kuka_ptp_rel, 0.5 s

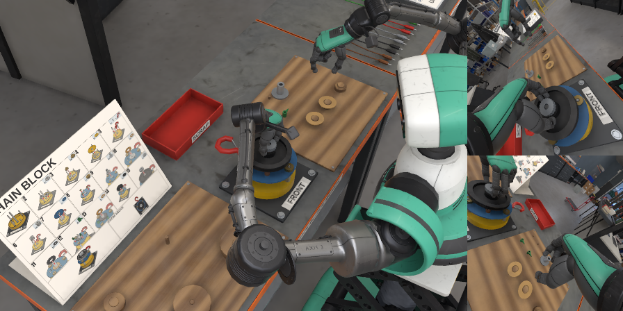R joints 112 81 -74 128 97 -75 19, 423 -223 1089, 1 0 -100, 86 50 1, 23, tips 15 20 124, 16 73 126, 6 43 75, -10 40 66, -21 39 60. L joints 120 53 -96 113 121 -62 -28, 429 67 1041, 1 1 -100, -11 99 1, 44, tips 15 -17 124, 24 -76 126, 7 -76 125, -10 -40 66, -21 -40 59. Torso joints 216. Base. Camera 23 837 2048, 35 -53 -77, -83 -56 0

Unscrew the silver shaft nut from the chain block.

R: PTP_REL {A1 -0.33, A2 0.04, A3 -0.28, A4 0.11, A5 -0.30, A6 0.34, A7 0.01}
R: GRIP(22.8)
L: PTP_REL {A1 -8.88, A2 -18.76, A3 7.12, A4 -23.40, A5 10.58, A6 -34.36, A7 -52.71}
L: SET_little({little_x -0.5, little_y 0.9, little_z 0.5})
SET_torso({t1 2.2})
